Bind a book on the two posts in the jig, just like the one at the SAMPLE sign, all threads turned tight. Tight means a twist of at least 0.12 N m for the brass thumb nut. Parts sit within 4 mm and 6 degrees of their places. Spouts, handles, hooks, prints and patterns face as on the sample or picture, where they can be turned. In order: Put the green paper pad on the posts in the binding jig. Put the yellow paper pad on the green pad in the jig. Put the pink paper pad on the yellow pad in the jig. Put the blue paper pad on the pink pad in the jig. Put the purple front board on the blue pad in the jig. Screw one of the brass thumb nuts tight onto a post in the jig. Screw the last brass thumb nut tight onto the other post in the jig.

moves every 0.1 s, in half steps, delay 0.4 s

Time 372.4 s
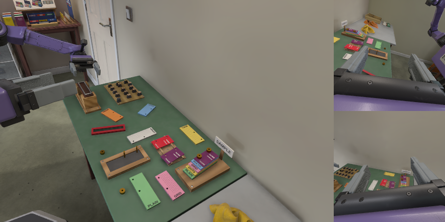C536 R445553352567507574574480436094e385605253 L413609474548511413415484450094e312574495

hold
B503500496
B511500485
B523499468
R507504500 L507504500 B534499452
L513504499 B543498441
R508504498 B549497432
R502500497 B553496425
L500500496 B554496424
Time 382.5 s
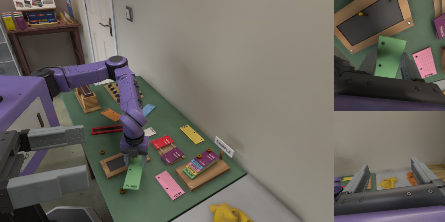C536 R472553304594507534535480409094e372605244 L474662390500600500599500490053e448599469

L488494530500546500500
L490496531500544500500
L490498531500544500500
L490500531500544500500
L488500530500544500500
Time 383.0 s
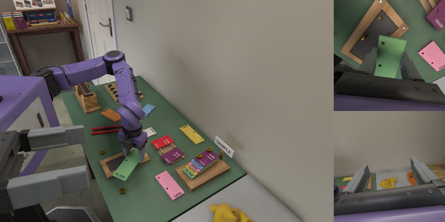C536 R472553304594507534535480409094e372605244 L472659397500600500590500455053e445595475

L489500529502542501500
L490500527502538501500
L492502521500530500500
L494500513500522500500
L497500508500514500500
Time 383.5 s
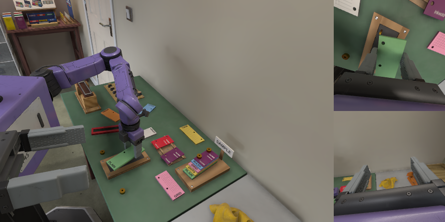C536 R472553304594507534535480409094e372605244 L469659404501600500569500427053e440594481

L498500503
L499500502
hold
hold
L500502500
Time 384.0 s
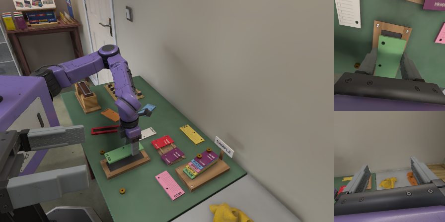C536 R472553304594507534535480409094e372605244 L468659408500600500553500415053e438593485

L500506500
L500512500
L502516501
L502522501
L500526500
L500532500
L500538500
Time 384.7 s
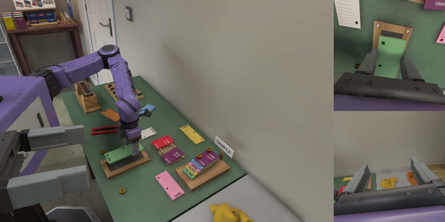C536 R472553304594507534535480409094e372605244 L468660408500600501553500415053e438593485

L499538502
L499532502
L500522500
L500512500
L500506500
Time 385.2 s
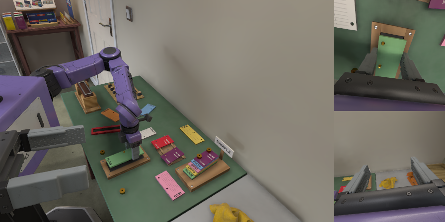C536 R472553304594507534535480409094e372605244 L468667408500600501553500415053e438596484

L500502500
hold
hold
L500502500500500500516
hold
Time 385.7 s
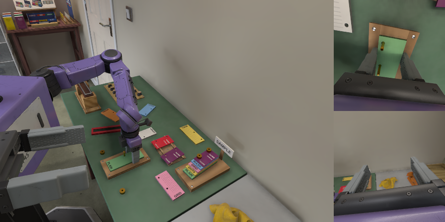C536 R472553304594507534535480409094e372605244 L468672408500600500553500415053e439598484

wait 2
L500498500
L500492500
L500478500
L500460500
L503448502500504500500
L510444506498508499500
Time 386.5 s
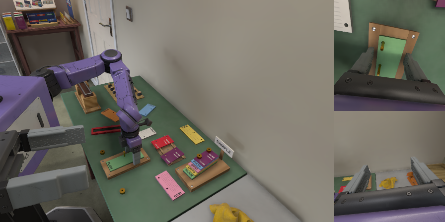C536 R472553304594507534535480408094e372605244 L468672408500600500553500415069e439598484

L525450513497516498500
L539460520495524497500
L554472527495534497500
L563484532494540494500
L568490535493544493500
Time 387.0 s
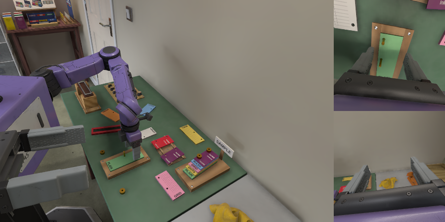C536 R472553304594507534535480409094e372605244 L469663408501600500551500414069e438594485

L569492536494544491500
L569494536494544491500
L569494536494544491500
L569496536495544490500
L569498536495544490500
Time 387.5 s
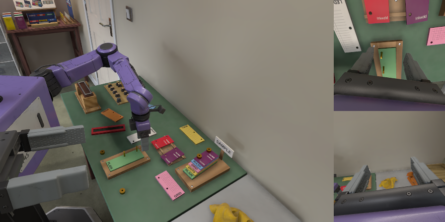C536 R472553304594507534535480409094e372605244 L480657414503600495527494404069e435592488

L570502535496544488500
L570504535494544487500
L570506535495544485500
L569508536495544485500
L569510536497544486500
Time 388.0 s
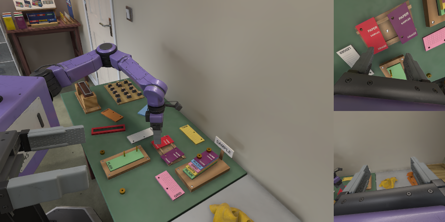C536 R472553304594507534535480408094e372605244 L496656422507599488492489401069e434592489

L569510536497544486500
L569514536498544485500
L569516536499544483500
L569518536499544483500
L569518536497542482500
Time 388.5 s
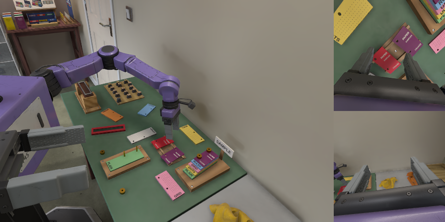C536 R472553304594507534535480408094e372605244 L512657430512598481458488410069e436595487

L566520534499540483500
L561518531499536483500
L549514524500530486500
L534510517499520490500
L520506510499512494500
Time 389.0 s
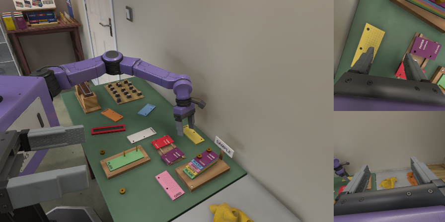C536 R472553304594507534535480408094e372605244 L528661438515596475429493430069e441599481

hold
L503500502501502498500
hold
hold
hold
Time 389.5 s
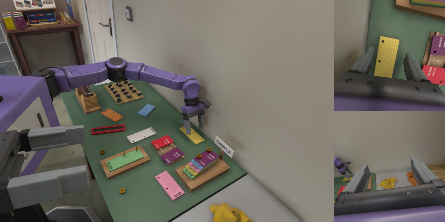C536 R472553304594507534535480408094e372605244 L538664443518594470415499447069e446603474

L500508500
L500516500
L500528500
L500536500
L500538500500498500500
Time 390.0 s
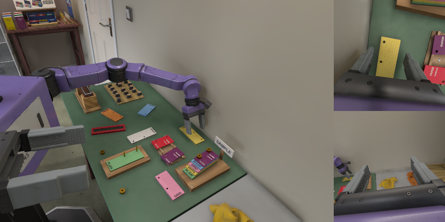C536 R472553304594507534535480409094e372605244 L539664444519594471415500447069e446603474

L500534500
L500524500
L499514502
L500506500
hold
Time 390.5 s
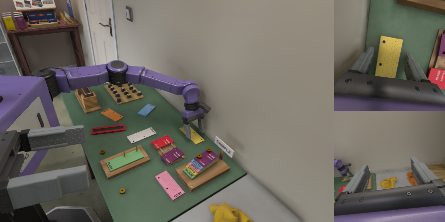C536 R472553304594507534535480408094e372605244 L539671444519594471415500447069e446606473

hold
hold
L499500502500500500481
hold
hold
hold
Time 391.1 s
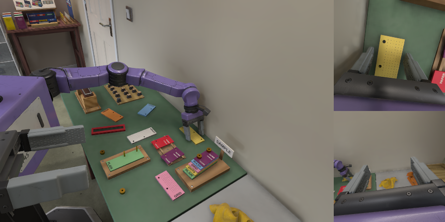C536 R472553304594507534535480409094e372605244 L539674444519594471415500447069e446608473

L500496500
L500488500
L495478497500498500500
L488470493501494503500
L475462487502486504500
L462460481504476505500
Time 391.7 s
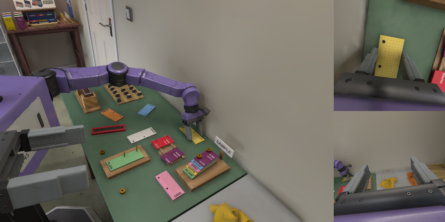C536 R472553304594507534535480409094e372605244 L539674444519594471415500447053e446608473

L448462474504468505500
L437468468503460507500e465476549
L431474466505458508500
L431476464505456508500
L429478463503456507500
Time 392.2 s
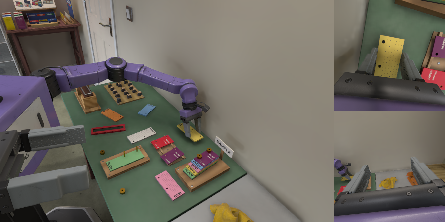C536 R472553304594507534535480409094e372605244 L535667442519594473420500440053e444603478

L429478463503454507500
L428480464504454505500
L430482465505454503500
L431486464503454502500
L431488464502454501500
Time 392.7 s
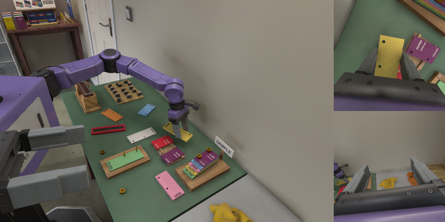C536 R472553304594507534535480409094e372605244 L520661434522596483443499418053e437597487

L429490463502454501500
L430492465503454499500
L428496464503454499500
L430498465502456497500
L429500463502456497500
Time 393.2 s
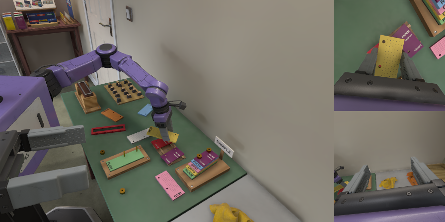C536 R472553304594507534535480409094e372605244 L504657426525597494476500403053e433593490

L431502464500456496500
L431504464501454494500
L431506464501454494500
L434506466503458492500
L439506469500462493500
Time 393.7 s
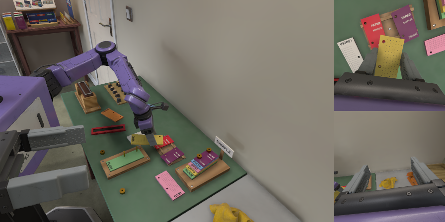C536 R472553304594507534535480409094e372605244 L488656418527596505511502401053e434590488

L451506476500470493500
L466506483500478496500
L480504490501488498500
L489502495500494500500
hold
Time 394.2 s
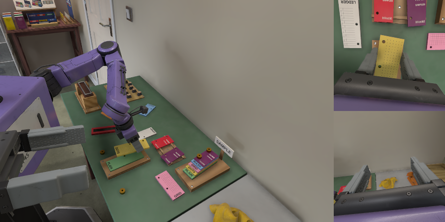C536 R472553304594507534535480408094e372605244 L473657410529594516544501410053e439588482

hold
hold
hold
L502502501
L502506501
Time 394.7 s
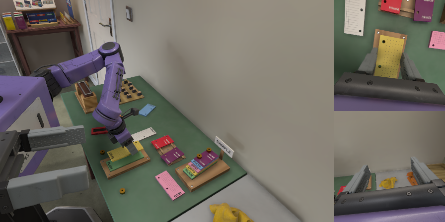C536 R472553304594507534535480409094e372605244 L468658408530594519553500415053e441588479

L502512501
L500516500
L500518500e504516500
L500520500
L500526500
L500532500
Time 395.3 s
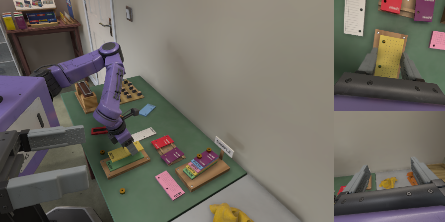C536 R472553304594507534535480409094e372605244 L468659408530594519553500415053e441588479

L500532500
L500530500
L500522500
L500514500
hold
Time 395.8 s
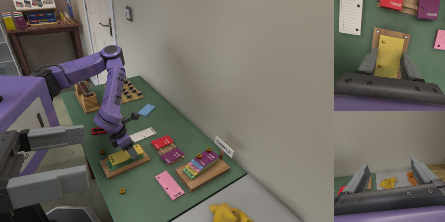C536 R472553304594507534535480409094e372605244 L468664408529594519553500415053e442592478

hold
L500500500500500500516
hold
hold
hold
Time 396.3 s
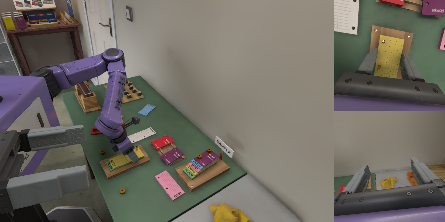C536 R472553304594507534535480409094e372605244 L468669408530594519553500415053e443594478

hold
L500492500
L500484500
L500470500
L501460498500498500500
L508452495496492500500
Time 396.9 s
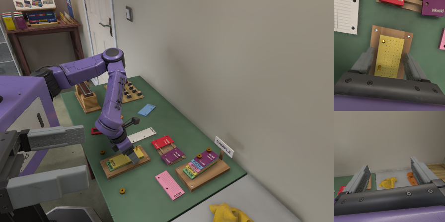C536 R472553304594507534535480408094e372605244 L468669408530594519553500415069e443594478

L514456490493484500500
L521466485490474501500
L527478479487466501500
L532490475485462502500
L535494475483458501500
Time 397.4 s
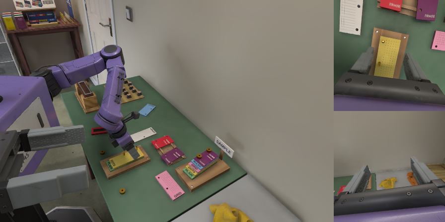C536 R472553304594507534535480409094e372605244 L469661407529594518555499417069e442591478

L535498475483458501500
L535500475486456500500
L533502474486458500500
L534502472487458501500
L536504473486458503500
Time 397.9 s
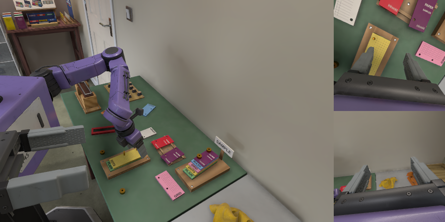C536 R472553304594507534535480408094e372605244 L475657402523596515576492436069e444592475

L535506475486456503500
L535508475486456503500
L535506475486456503500
L533508474488456504500
L533510474488456504500
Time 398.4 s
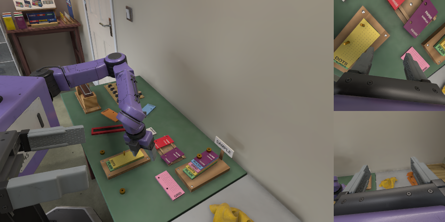C536 R472553304594507534535480408094e372605244 L483658396517598512593488466069e447596470

L533512474491456504500
L535512475491456504500
L535512475492456505500
L536514473491456506500
L536514473491456506500
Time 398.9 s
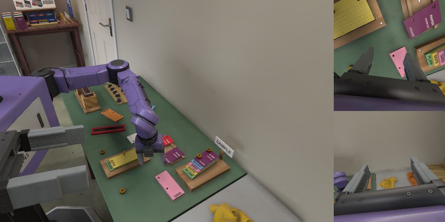C536 R472553304594507534535480408094e372605244 L491659390510599507599490501069e450601463

L535516475491456506500
L531514477492460505500
L527512479495466504500
L520510484496474502500
L514506490498482503500
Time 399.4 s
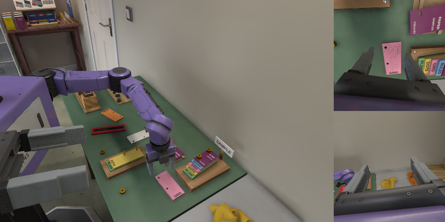C536 R472553304594507534535480408094e372605244 L499663384503600503593496536069e453605455

hold
hold
hold
L500508500499500497500
L500516500
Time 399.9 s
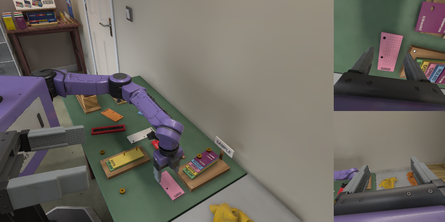C536 R472553304594507534535480408094e372605244 L504665380500600500583500556069e454609448

L500530500
L500538500
L500540500
L500534500
L500524500
L500514500
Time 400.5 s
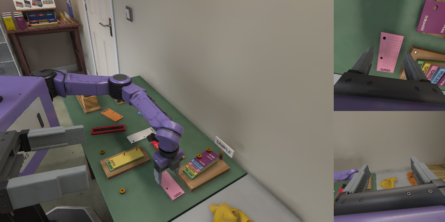C536 R472553304594507534535480409094e372605244 L504668380500600500582500557069e454610448

L500508500
hold
hold
L500498500500500500481
hold
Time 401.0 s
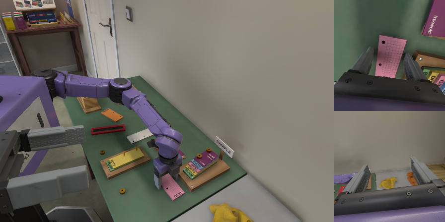C536 R472553304594507534535480408094e372605244 L504675380500600500582500557069e453614447

hold
hold
hold
L499494502
L497486501
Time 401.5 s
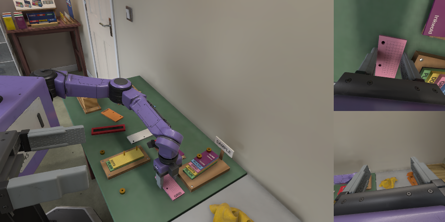C536 R472553304594507534535480409094e372605244 L504675380500600500582500557053e453614447

L495474504500504500500
L491466506500510500500
L483464513500522500500
L477466518500530500500
L469472523500538500500
L467476526500542500500
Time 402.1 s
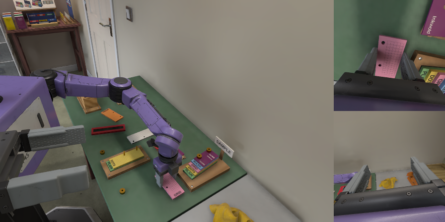C536 R472553304594507534535480409094e372605244 L504673380500600500583500556053e454613448

L464480527500546500500
L464482527500546500500
L464482527499546502500
L462484526501546503500
L464486527502546501500
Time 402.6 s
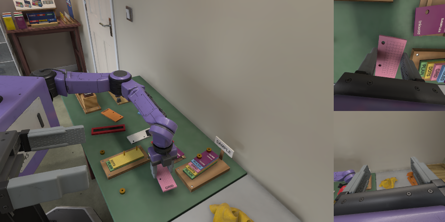C536 R472553304594507534535480409094e372605244 L499666384501600500594499535053e453608455

L464486527500546500500
L464488527500546500500
L464490527500546500500
L464492527502546501500
L464492527502546501500
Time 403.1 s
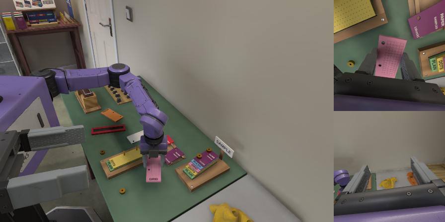C536 R472553304594507534535480409094e372605244 L490662390501600499600499500053e450605465

L464492527502546501500
L464494527500546500500
L463496529499546502500
L464498527499546502500
L464498527500544500500
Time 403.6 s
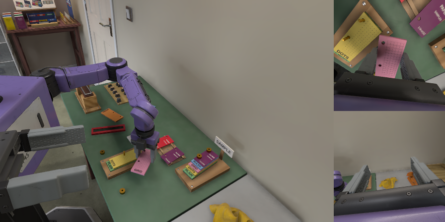C536 R472553304594507534535480409094e372605244 L482660397501600499593499464053e446602473

L464500527500544500500
L465502525502542501500
L470502521502536501500e482502524
L479502515500528500500
L486502510500518500500
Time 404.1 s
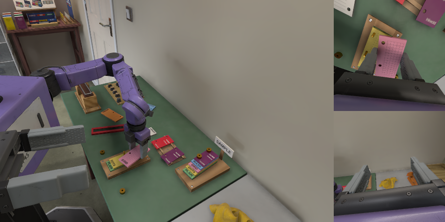C536 R472553304594507534535480409094e372605244 L474659403500600499574499433053e442599481

hold
hold
hold
L500502500
L500506500500502500500
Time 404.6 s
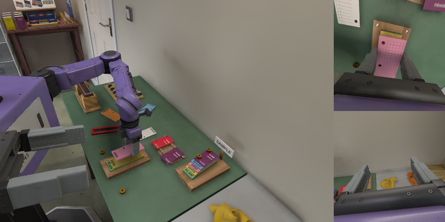C536 R472553304594507534535480409094e372605244 L468659407500600499554499416053e438599486

L500512500
L500518500
L500522500
L497526501
L497530501
L498530499
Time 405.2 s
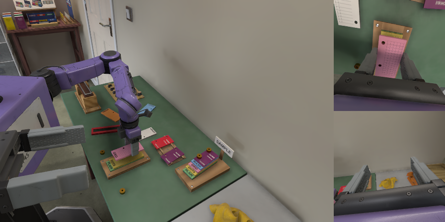C536 R472553304594507534535480409094e372605244 L468660407500600500552500415053e438600486

L500524500
L500516500
hold
L500502500
hold
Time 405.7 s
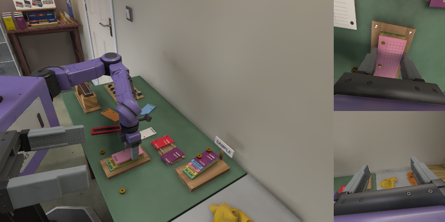C536 R472553304594507534535480409094e372605244 L468666407500600500552500415053e438602486

hold
L500500500500500500516
hold
hold
L500500500
L500496500
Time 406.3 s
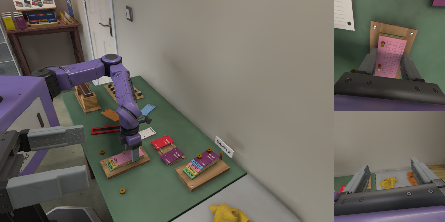C536 R472553304594507534535480409094e372605244 L468668407500600500552500415053e438603486

L500490500
L500478500
L501466503500502500500
L502458508500506500500
L501456517500514500500
L502464527500522500500
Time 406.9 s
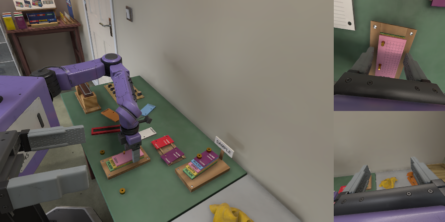C536 R472553304594507534535480408094e372605244 L468667407500600500552500415069e438603486

L502476539500532500500
L503486544500538500500
L504490550500544500500
L505492553500544500500
L505494553500544500500
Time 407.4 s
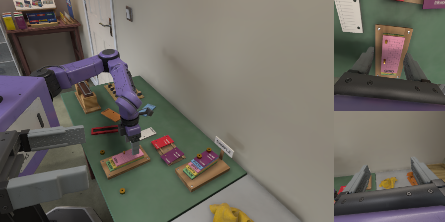C536 R472553304594507534535480409094e372605244 L468659411500600499544499410069e436599488

L505496553500544500500
L505496553502546501500
L505496553502546501500
L505496553500544500500
L503498552500544500500
